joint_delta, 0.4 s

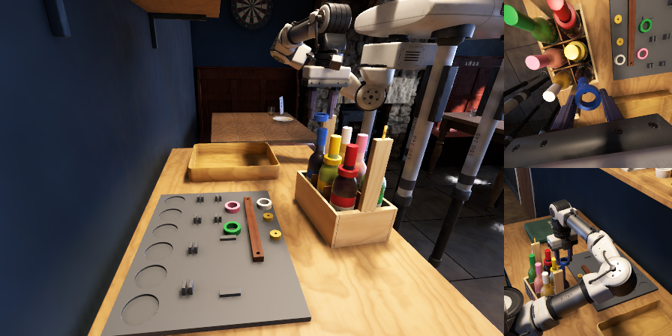R joints 26 114 -70 117 120 -96 6, 539 245 287, 1 -1 -100, 100 1 1, 43. Torso joints 683. Base. Camera 843 896 427, -16 -90 -40, -99 17 2

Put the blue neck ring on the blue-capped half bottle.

R491488487511489511502492 B500500500
